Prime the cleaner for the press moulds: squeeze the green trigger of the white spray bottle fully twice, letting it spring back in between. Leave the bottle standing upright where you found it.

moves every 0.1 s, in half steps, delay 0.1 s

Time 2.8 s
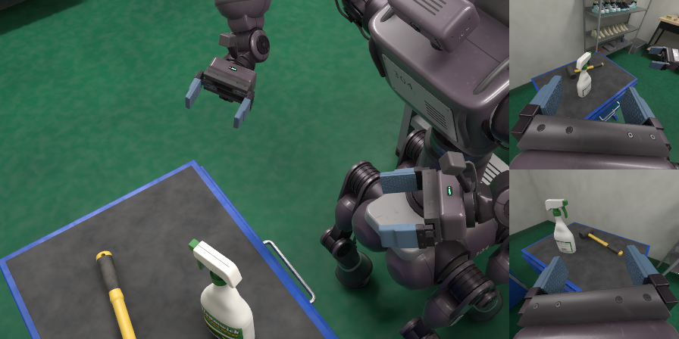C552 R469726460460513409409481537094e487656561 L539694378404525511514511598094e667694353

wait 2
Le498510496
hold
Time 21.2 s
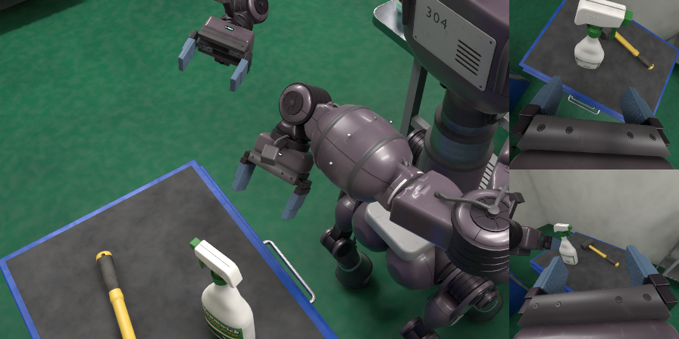C552 R469701460460512409409481537094e495639568 L494724403459573446420499560094e572690365

hold
hold
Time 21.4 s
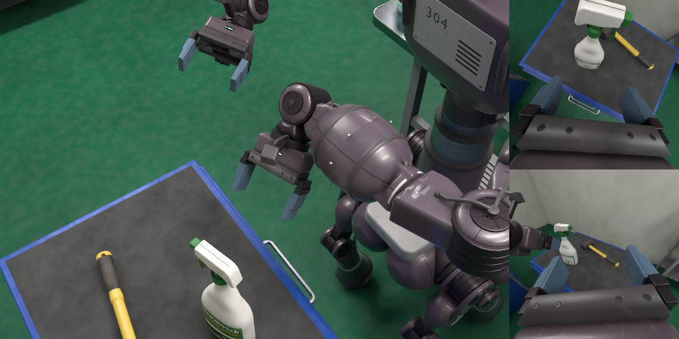C552 R469701460460512409409481537094e495639568 L494724404459573446420499560094e572690365

hold
hold
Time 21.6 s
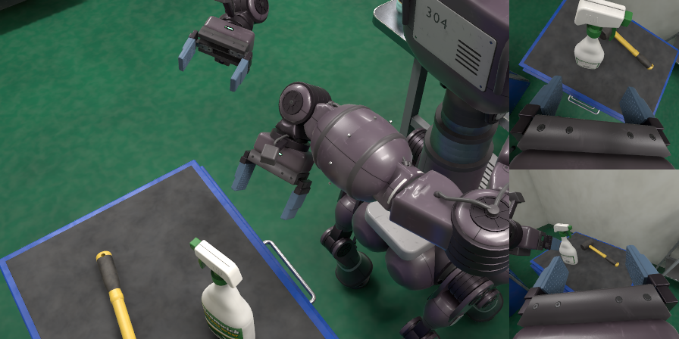C552 R469701460460512409409481537094e495639568 L494724404459573446420499560094e572690365

hold
hold
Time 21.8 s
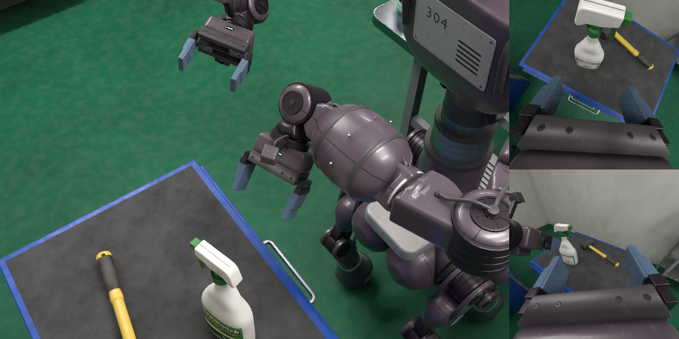C552 R469701460460512409409481537094e495639568 L494724404459573446420499560094e572690365

done
